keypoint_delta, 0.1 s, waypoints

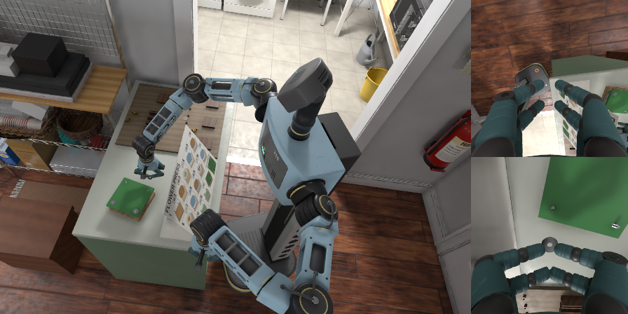R -263 1233 713, 1 100 0, -100 1 7, 10, tips 19 -13 108, 19 13 109, -19 6 108, -19 -6 108. L 0 990 300, 1 100 0, -97 1 25, 15, tips 18 15 131, 19 -16 131, -19 -15 131, -19 16 131. Base. Camera 2142, 8 83 56, 100 -9 0

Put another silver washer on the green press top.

R491512455488500501508500498t500503499i500495497m500498498r500502499 L501500499494500502503501500t500500500m500500500r500500500 B500500500
